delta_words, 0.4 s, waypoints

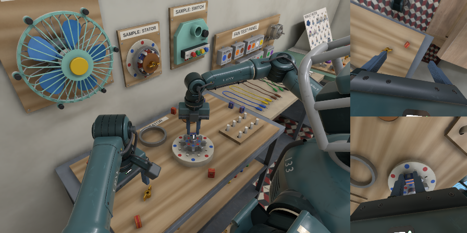R 63 566 677, 1 100 -1, 100 -1 -5, 24. L -123 485 334, 0 100 0, -64 0 -77, 110. Base. Camera 642, -1 59 81, 100 1 0

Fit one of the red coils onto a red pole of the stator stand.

R left 4 up 17 away 19 tipnear 5 cw 13 tipleft 1 L right 0 B500500500
